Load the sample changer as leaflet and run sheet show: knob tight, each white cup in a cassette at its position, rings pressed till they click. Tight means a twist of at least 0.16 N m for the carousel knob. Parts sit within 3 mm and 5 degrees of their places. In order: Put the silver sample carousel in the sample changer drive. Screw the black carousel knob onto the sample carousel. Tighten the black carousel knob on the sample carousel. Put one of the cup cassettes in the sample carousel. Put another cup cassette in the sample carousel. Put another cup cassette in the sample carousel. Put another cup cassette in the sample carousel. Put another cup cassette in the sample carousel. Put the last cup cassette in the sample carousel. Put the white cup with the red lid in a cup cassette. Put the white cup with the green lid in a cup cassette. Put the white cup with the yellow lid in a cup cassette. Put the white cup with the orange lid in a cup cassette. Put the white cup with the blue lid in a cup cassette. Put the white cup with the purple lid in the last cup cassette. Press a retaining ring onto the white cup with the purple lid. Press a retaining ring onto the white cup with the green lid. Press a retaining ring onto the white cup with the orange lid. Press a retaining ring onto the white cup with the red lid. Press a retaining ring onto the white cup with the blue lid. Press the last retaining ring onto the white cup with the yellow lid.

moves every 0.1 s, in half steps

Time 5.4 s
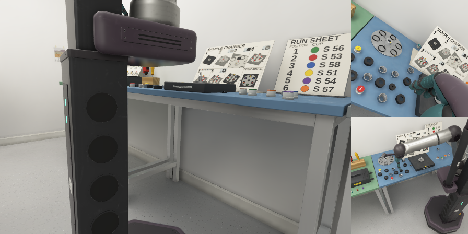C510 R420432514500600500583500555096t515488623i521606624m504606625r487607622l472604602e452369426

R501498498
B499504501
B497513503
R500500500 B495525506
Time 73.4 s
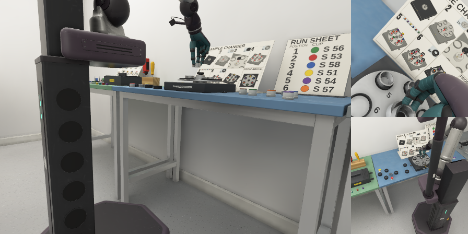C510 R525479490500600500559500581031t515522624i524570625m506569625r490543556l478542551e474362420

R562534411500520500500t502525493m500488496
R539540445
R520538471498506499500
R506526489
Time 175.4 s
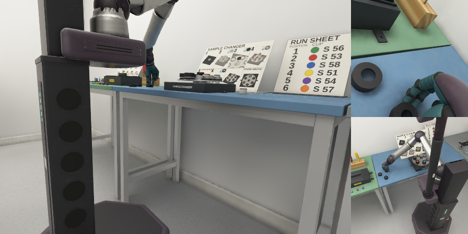C510 R458508582500600500521500598042t515516625i524573626m506574626r490540566l478539560e490403492

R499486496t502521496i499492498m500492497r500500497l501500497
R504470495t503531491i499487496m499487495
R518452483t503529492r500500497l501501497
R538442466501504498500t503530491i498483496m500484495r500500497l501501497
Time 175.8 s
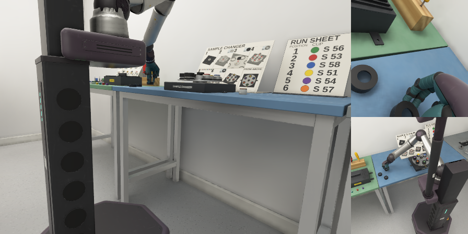C510 R459502580500600500521500598038t515520624i524574625m506574625r490540562l479539556e490400490

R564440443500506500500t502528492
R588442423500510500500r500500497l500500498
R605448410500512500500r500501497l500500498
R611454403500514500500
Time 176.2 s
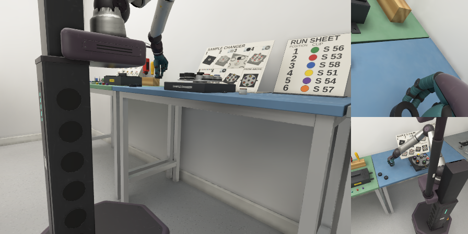C510 R475493568500600500527500596038t514520624i524573625m506573625r490540559l479540553e495390475

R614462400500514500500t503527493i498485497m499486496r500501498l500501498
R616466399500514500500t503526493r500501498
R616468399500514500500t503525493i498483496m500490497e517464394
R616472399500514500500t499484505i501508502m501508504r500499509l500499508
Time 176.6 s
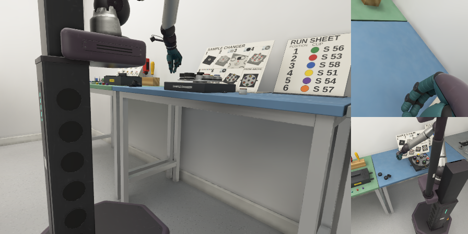C510 R496487550500600501535499594000t517545618i522558622m506559621r490541557l479541552e498381457

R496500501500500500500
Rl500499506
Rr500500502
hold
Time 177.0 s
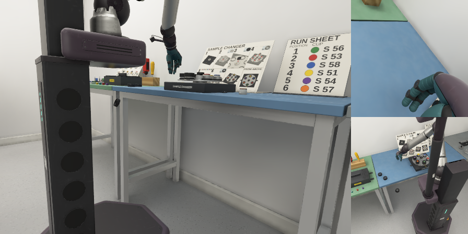C510 R493488553500600500534500594028t515525624i524568625m507569625r490540566l478539559e498381457

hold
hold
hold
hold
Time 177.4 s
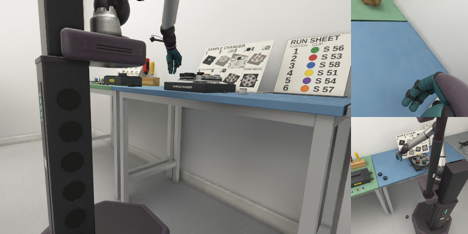C510 R493487553500600501534499594028t515525624i524568625m507569625r491540566l479539559e498381457

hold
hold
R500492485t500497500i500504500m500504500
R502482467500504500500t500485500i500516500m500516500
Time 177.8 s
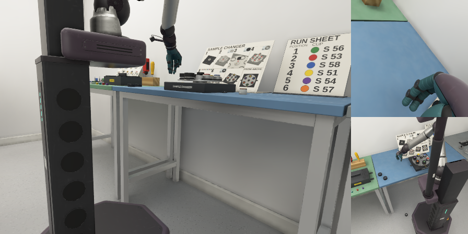C510 R493487552500600500534500594032t515523624i524571625m507571626r491540566l479539559e498381457

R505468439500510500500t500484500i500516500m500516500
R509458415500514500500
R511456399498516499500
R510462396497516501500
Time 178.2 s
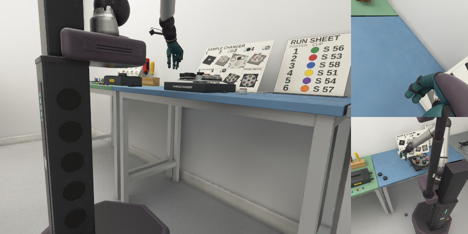C510 R495480537500600500542500591061t515509624i524585625m507585626r491540566l479539559e491372446

R510478417497514501500
R506496443
R503504472500504500500
R500504487
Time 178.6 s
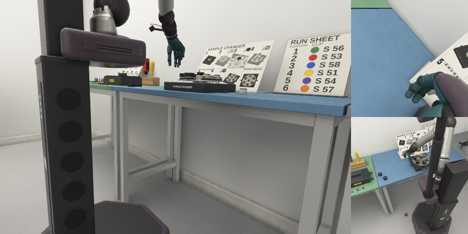C510 R496479528500600500546500589061t515508624i524585625m507585626r491540566l479539559e484367438

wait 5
R499500497
hold
hold
hold
R486496498
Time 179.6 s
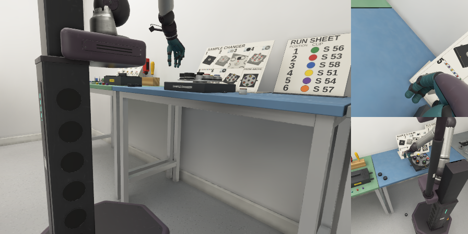C510 R496479528500600500547500588061t515508624i524585625m507585626r491540566l479539559e484366438

R470494497497502501500
R442490496494506504500
R422488496489510507500
R396484496482514511500
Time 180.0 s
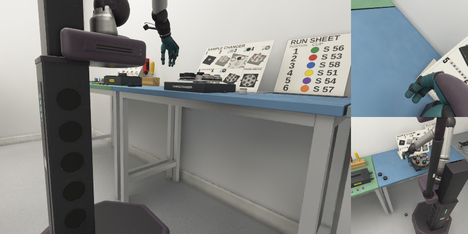C510 R485478527497600496550505586061t515508624i524585625m507585626r491540566l479539559e481365439

R377482496477518514500
R363482496474522517500
R356482496473524519500
R356482496474524521500
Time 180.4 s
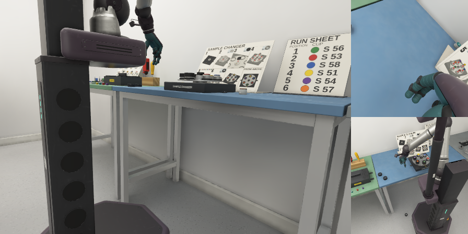C510 R461475526486597482560523577061t515508624i524585625m507585626r491540566l479539559e478365445

R359480495474524523500
R359480495475524526500e497516562
R359480495475524526500
R359482495478524524500
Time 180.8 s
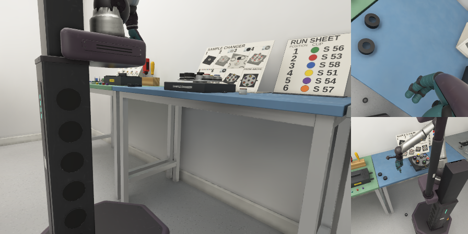C510 R435471525469590471566543562061t515508624i524585625m507585626r491540566l479539559e477367455

R363482494478524524500
R378484493483520522500
R397486492486516517500
R424490495492510512500
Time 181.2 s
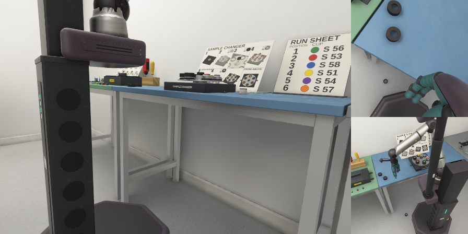C510 R414468524455582466566557549061t515508624i524585625m507585626r491540566l479539559e475371466

R447492496
R472494497
hold
hold
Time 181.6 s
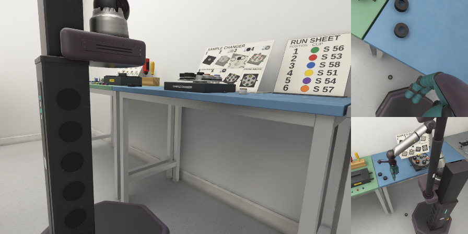C510 R409467524453581466566559547061t515508624i524585625m507585626r491540566l479539559e474372469

hold
R501500498
R499502497500502500500
R497510501499504502500e493502508
R492522504497506501500
R489538509496510501500
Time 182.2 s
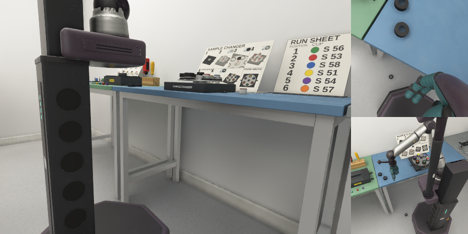C510 R408469524451580466566559546061t515508624i524585625m507585626r491540566l479539559e473372470

R484554512494514500500
R481570513494520498500e477530558
R476586509493522496500e467534565
R473604504492524493500e453542573
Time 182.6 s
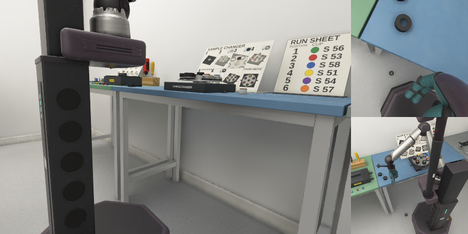C510 R405481527449580468571560536061t515508624i524585625m507585626r491540566l479539559e470377480

R473620500490526491500e445552581
R475634492490526486500e431558583
R480646485492526480500e415564582
R485656474493524475500e400570577
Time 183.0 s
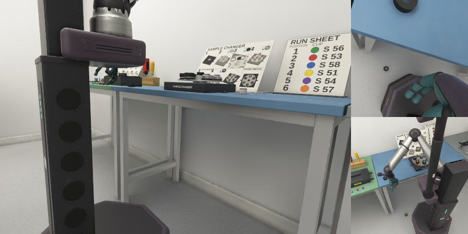C510 R400504526450581470580557520061t515508624i524585625m507585626r491540566l479539559e458387494

R494660467497522470500e388576569
R505658459502518467500e379578558
R516652457505516466500e370580545
R528642459509512465500e366580531
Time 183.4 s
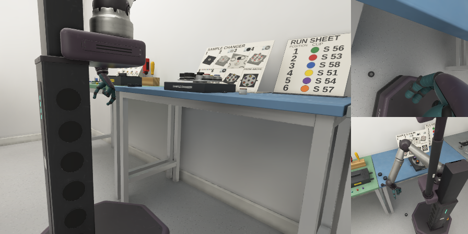C510 R401533520462589475591541509061t515508624i524585625m507585626r491540566l479539559e438401505

R537630464514508464500e367582516
R544614468516504463500e369580502
R548596475519500466500e375574489
R547580484520498471500e388572483
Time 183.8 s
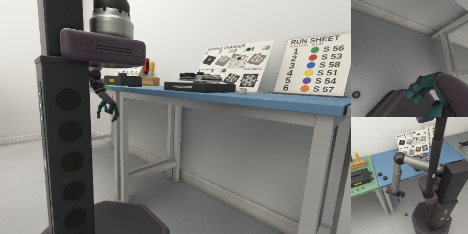C510 R409555515482597484598520509061t515508624i524585625m507585626r491540566l479539559e415415507

R545564491521496475500e400564476
R540550500519494479500e417558476
R535536503516494482500e429546473
R526524504513494485500
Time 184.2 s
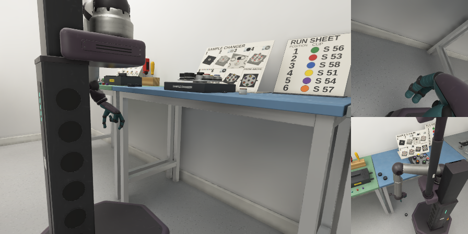C510 R417565515495600495599505513061t515508624i524585625m507585626r491540566l479539559e400425502

R518514504509496490500
R510508501506498494500
hold
hold
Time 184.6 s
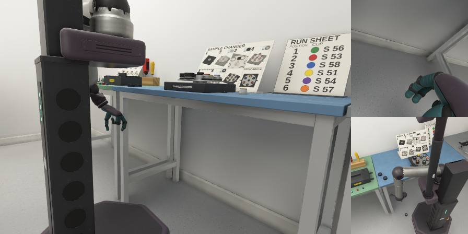C510 R419567516500600500599500515061t515508624i524585625m507585626r491540566l479539559e395429500

hold
hold
R501504498
R501510498e500512500
R500520500e500520500
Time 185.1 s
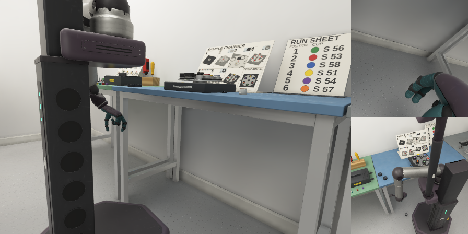C510 R419569516500600500599500515061t515508624i524585625m507585626r491540566l479539559e395429500

R500526500e500528500
R500534500e500534500
R501542498e500542500
R501550498e500550500
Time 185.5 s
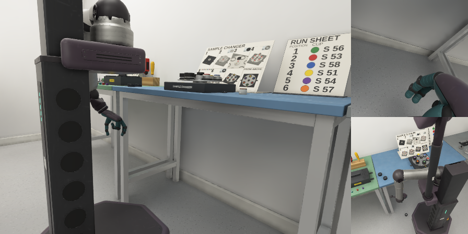C510 R419575516500600500599500515061t515508624i524585625m507585626r491540566l479539559e395435500

R501554498e502556501
R503562499e501562503
R503560499e501562503
R501556498e499558502
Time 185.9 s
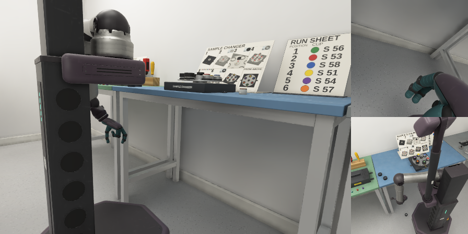C510 R419586516500600500599500515061t515508624i524585625m507585626r491540566l479539559e395446500

R500544500e500546500
R500544500e500544500
R500546500e500546500
R501546498e500548500
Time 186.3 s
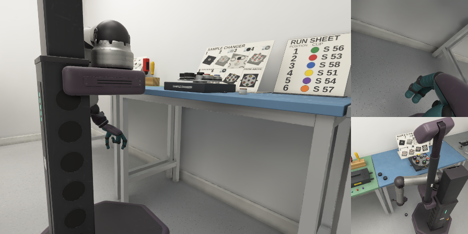C510 R419595516500600500599500515061t515508624i524585625m507585626r491540566l479539559e395454500

R501548498e502550501
R501550498e502552501
R500552500e502554501
R500554500e500556500
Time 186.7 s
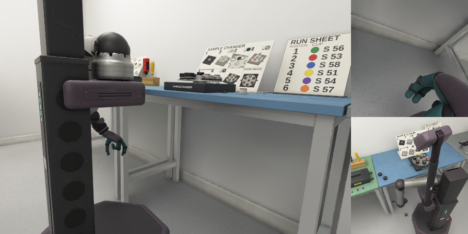C510 R419604516500600500599500515061t515508624i524585625m507585626r491540566l479539559e395464500

R500552500e500552500
R501550498e500550500
R501550498e500552500
R501550498e502552501
